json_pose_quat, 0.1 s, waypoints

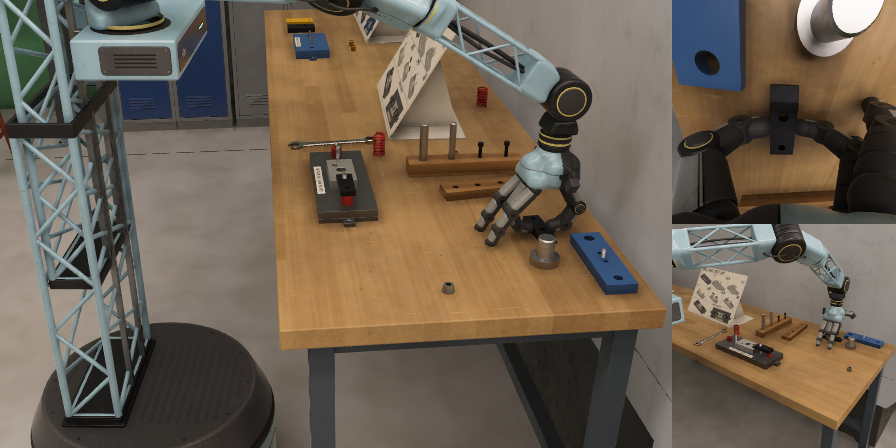R 876 -236 6, -6 -1 -100, -98 -20 6, 25, tips 0 -27 157, 30 106 170, 0 22 160, -30 107 170. Base. Camera 517 -1674 775, -2 88 -47, 100 2 -1
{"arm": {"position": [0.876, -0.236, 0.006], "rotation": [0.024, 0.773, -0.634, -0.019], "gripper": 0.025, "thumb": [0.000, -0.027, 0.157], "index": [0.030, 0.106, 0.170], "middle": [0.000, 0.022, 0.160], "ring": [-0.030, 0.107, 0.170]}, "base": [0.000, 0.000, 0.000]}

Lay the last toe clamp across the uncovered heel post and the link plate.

{"arm": {"position": [0.866, -0.227, 0.026], "rotation": [0.018, 0.771, -0.637, -0.016], "gripper": 0.011, "thumb": [0.000, -0.011, 0.150], "index": [0.030, 0.098, 0.175], "middle": [0.000, -0.004, 0.145], "ring": [-0.030, 0.099, 0.175]}}
